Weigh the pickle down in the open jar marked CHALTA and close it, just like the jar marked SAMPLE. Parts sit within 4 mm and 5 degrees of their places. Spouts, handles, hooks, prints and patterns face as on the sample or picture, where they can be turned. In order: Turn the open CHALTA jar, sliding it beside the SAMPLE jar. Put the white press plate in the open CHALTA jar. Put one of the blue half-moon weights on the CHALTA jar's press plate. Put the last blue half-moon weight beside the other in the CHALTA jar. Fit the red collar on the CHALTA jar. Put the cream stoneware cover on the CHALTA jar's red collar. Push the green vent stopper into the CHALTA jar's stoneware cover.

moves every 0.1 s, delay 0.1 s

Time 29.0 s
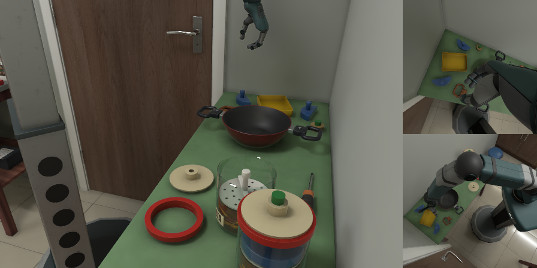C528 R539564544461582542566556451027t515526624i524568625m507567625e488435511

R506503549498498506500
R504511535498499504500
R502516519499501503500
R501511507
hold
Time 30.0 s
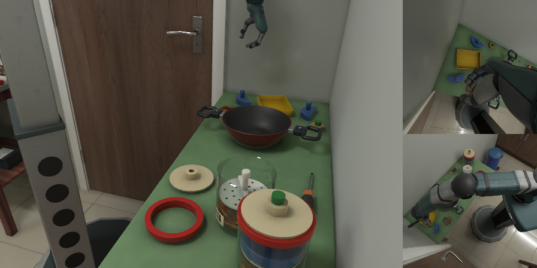C528 R541569563453580538562560449027t515526624i524568625m507567625e488450523

R500515500e500515500
R500520500e500520500
R500525500e501525500
R500528500e501527500
R500524500e501524500
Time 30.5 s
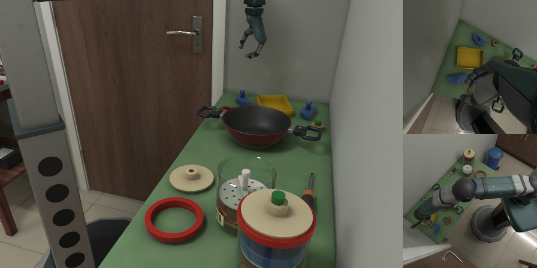C528 R541580563453580538562560449027t515526624i524568625m507567625e488459523

R500521500e500521500
R500520500e500520500
R500518500e500519500
R500520500e500520500
R500521500e500521500
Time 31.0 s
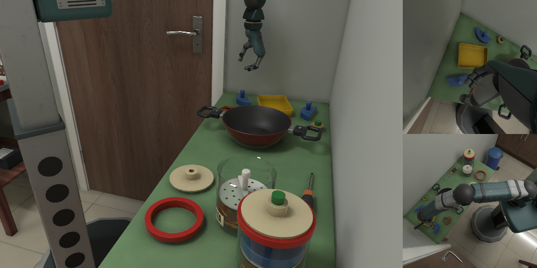C528 R541592563453580538562560449027t515526624i524568625m507567625e488471523

R500520500e500520500
R500520500e500520500
R500519500e500520500
R500520500e500520500
R500519500e500519500
